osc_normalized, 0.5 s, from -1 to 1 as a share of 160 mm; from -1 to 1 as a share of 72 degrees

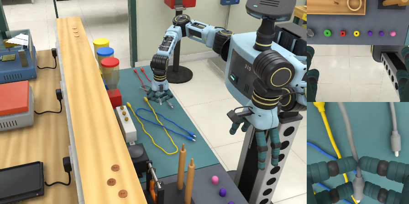R 369 -270 849, 0 0 -100, -99 16 0, 0, tips 19 -8 107, 19 8 107, -19 12 107, -19 -11 107. L 359 414 1167, 0 0 -100, 0 -100 0, 112, tips 19 66 131, 19 -66 131, -19 -66 131, -19 66 131. Base. Camera 781 863 1690, -26 -78 -57, -95 31 1

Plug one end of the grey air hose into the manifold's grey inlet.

[0.232, 0.555, 0.004, 0.001, -0.001, -0.619, 1.00, 0.000, 0.000, 0.000, 0.000, 0.000, 0.000, 0.000, 0.000, 0.000, 0.000, 0.000, 0.000, 0.003, 0.003, -0.002, 0.000, 0.000, 0.000, -1.00, 0.000, 0.000, 0.000, 0.000, 0.000, 0.000, 0.000, 0.000, 0.000, 0.000, 0.000, 0.000, 0.000, 0.000, 0.000]
